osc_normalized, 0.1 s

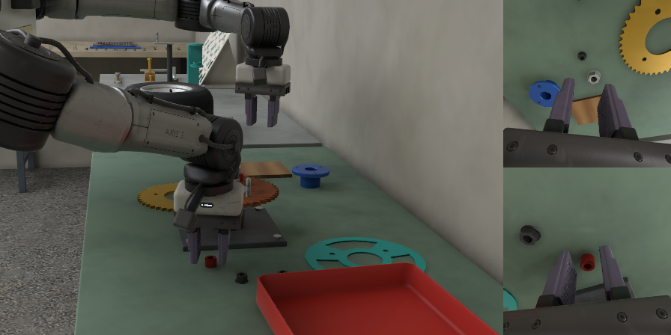R 426 -300 28, 1 8 -100, -99 13 0, 30. L 527 37 161, 0 0 -100, -94 33 0, 30. Base. Camera 419 -1238 418, 7 96 -27, 100 -6 3

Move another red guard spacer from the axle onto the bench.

[0.009, -0.006, 0.133, -0.006, 0.001, 0.014, 0.36, -0.077, -0.104, 0.004, -0.004, 0.001, 0.187, 0.36, 0.000, 0.000, 0.000]
